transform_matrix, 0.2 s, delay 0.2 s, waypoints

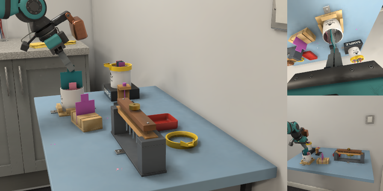R 555 169 991, 49 7 -87, -15 99 0, 1. Camera 580 -1063 1238, 17 95 -28, 98 -18 -1
matrix: -0.860 -0.146 0.490 0.555 -0.126 0.989 0.074 0.169 -0.495 0.002 -0.869 0.991; gripper: 0.001

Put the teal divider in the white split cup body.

matrix: -0.858 -0.156 0.489 0.554 -0.134 0.988 0.079 0.169 -0.495 0.002 -0.869 0.942; gripper: 0.000
